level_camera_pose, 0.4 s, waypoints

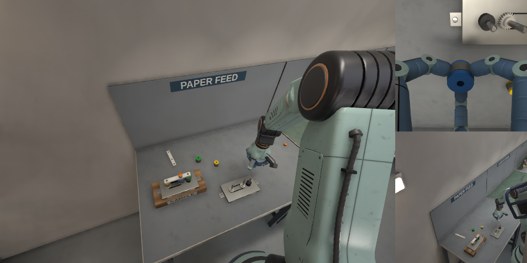R 274 614 433, 1 100 1, -98 0 18, 26, tips 0 -22 131, 18 10 132, -19 11 131. Base. Camera 1571, 0 67 74, 100 0 0
R569653358501600501402500518026t500500500i500500500m500500500 B500500500

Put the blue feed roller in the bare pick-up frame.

R557647342500600500405500530012t500510494i485492490m514492491
